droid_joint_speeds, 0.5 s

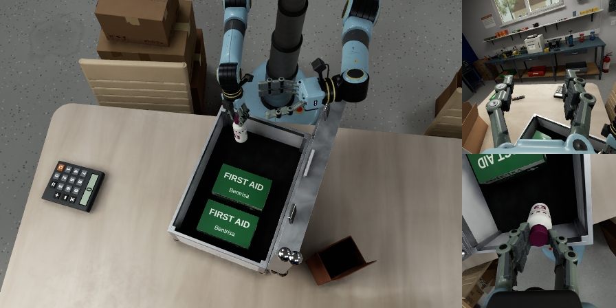R joints 21 -6 79 3 -88 29, 535 -166 270, 20 14 -97, -43 -88 -22, 28. L joints 59 -11 53 -106 69 -82, 694 -82 714, 28 -96 -2, -92 -27 -28, 75. Torso joints 724. Camera 1193 -89 1637, -36 -6 -93, -11 99 -2

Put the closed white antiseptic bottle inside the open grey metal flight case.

[0.56, -0.07, -1.37, -0.25, 0.46, 0.16, 0.78, 0.00, 0.00, -0.01, 0.00, 0.00, 0.00, 0.28, 0.000]
